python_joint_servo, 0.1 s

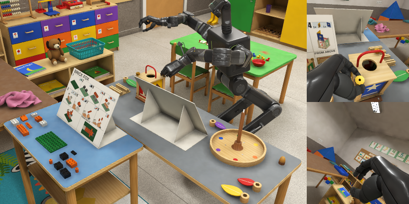R joints 138 85 -110 137 21 -70 79, 514 -374 1070, 73 -22 -64, 61 -19 77, 26, tips 15 26 124, 24 67 126, 6 67 126, -10 41 66, -21 40 60. L joints 125 38 -114 132 42 -67 151, 494 50 909, 30 -57 -77, -89 -46 -1, 10, tips 15 -29 125, 15 -63 126, 7 -45 63, -10 -43 56, -22 -42 51. Torso joints 170. Base. Camera 1139 1836 1812, -27 -82 -51, -95 30 2
right.servo_j([2.409, 1.483, -1.925, 2.383, 0.373, -1.222, 1.379])
right.gripper.move(0.026)
right.move_thumb(0.015, 0.026, 0.124)
right.move_index(0.024, 0.067, 0.126)
right.move_middle(0.006, 0.067, 0.126)
right.move_ring(-0.010, 0.041, 0.066)
right.move_little(-0.021, 0.040, 0.060)
left.servo_j([2.185, 0.664, -1.996, 2.309, 0.742, -1.173, 2.639])
left.gripper.move(0.010)
left.move_thumb(0.015, -0.029, 0.125)
left.move_index(0.015, -0.063, 0.126)
left.move_middle(0.007, -0.045, 0.063)
left.move_ring(-0.010, -0.043, 0.056)
left.move_little(-0.022, -0.042, 0.051)
torso.move(0.170)
base.move(0.000, 0.000, 0.000)

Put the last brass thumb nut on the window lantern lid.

right.move_thumb(0.015, 0.026, 0.125)
right.move_little(-0.022, 0.039, 0.059)
left.gripper.move(0.014)
left.move_thumb(0.015, -0.025, 0.125)
left.move_index(0.015, -0.066, 0.126)
left.move_middle(0.006, -0.044, 0.064)
left.move_little(-0.021, -0.042, 0.051)
